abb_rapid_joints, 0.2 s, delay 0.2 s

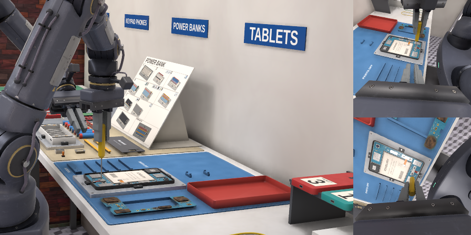R joints -31 29 20 104 -24 67 -55, 329 31 982, 0 0 -100, -88 -48 0, 15. L joints 8 2 -20 128 36 63 50, 315 187 973, 15 -77 -63, -98 -18 -1, 9. Torso joints 471. Base. Camera -86 -1355 1301, 40 90 -18, 92 -40 4
T_ROB_R: MoveAbsJ [-30.9,28.6,19.8,104.3,-24.1,66.5,-55.5], vmax, fine, tool0;
T_ROB_R: g_MoveTo 14.9;
T_ROB_L: MoveAbsJ [8.1,1.7,-19.6,128.1,36.1,62.6,50.1], vmax, fine, tool0;
T_ROB_L: g_MoveTo 9.1;
Set_torso [471.2];
Set_base [0.0,0.0,0.0];

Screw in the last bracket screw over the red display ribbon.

T_ROB_R: MoveAbsJ [-39.5,27.6,8.4,104.8,-19.1,64.0,-5.6], vmax, fine, tool0;
T_ROB_R: g_MoveTo 0.0;
T_ROB_L: MoveAbsJ [8.1,1.7,-19.6,128.0,36.1,62.7,50.2], vmax, fine, tool0;
T_ROB_L: g_MoveTo 9.6;
Set_base [-0.1,0.1,0.0];
